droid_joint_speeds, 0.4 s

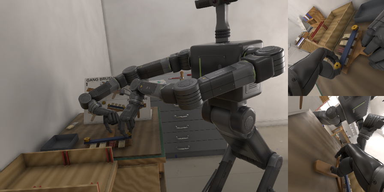R joints 76 43 -95 44 144 -104 -146, 461 -310 45, 1 47 -88, -73 61 32, 19, tips 14 23 124, 15 71 125, 6 43 74, -10 40 66, -21 39 60. L joints 75 -20 -90 67 39 -101 106, 445 -183 64, 0 0 -100, -92 -39 0, 19, tips 16 -30 124, 25 -64 125, 6 -64 125, -10 -43 56, -22 -42 50. Torso joints 330. Base. Camera 822 660 473, -48 -84 -25, -85 52 -10

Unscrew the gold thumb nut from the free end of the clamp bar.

[0.00, 0.00, 0.00, 0.00, 0.00, 0.00, 0.00, 0.69, 0.000, 0.000, 0.000, 0.000, 0.000, 0.000, 0.000, 0.000, 0.000, 0.000, 0.000, 0.000, 0.000, 0.000, 0.000, 0.01, 0.04, -0.01, 0.07, -0.01, 0.07, -0.08, 0.94, -0.003, 0.041, 0.013, 0.006, -0.022, 0.007, 0.001, -0.019, 0.009, 0.000, 0.000, 0.000, 0.000, 0.000, 0.000, 0.000, 0.000, 0.000, 0.000]
